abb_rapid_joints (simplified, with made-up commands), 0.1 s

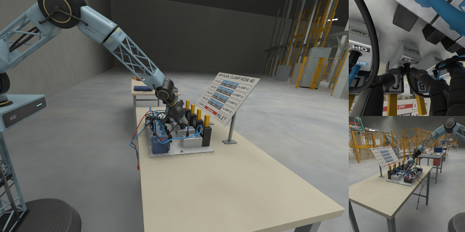R joints 21 53 23 85 19 20 -143, 952 12 953, 47 34 -82, -46 88 10, 6, tips 0 -14 175, 30 99 174, 0 15 178, -30 96 175. Torso joints 550. Base. Camera 681 -839 1309, 24 92 -32, 97 -23 5
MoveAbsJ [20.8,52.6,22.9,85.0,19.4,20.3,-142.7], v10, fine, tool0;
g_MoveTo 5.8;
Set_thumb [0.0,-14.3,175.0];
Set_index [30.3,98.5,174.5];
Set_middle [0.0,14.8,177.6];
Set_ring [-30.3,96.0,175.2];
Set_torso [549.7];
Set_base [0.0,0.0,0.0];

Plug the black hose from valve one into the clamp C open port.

MoveAbsJ [19.7,52.0,21.7,85.0,19.0,20.6,-141.9], v50, fine, tool0;
g_MoveTo 10.3;
Set_thumb [0.0,-22.4,175.0];
Set_index [30.3,119.1,161.2];
Set_middle [0.0,18.8,177.1];
Set_ring [-30.3,117.0,163.5];
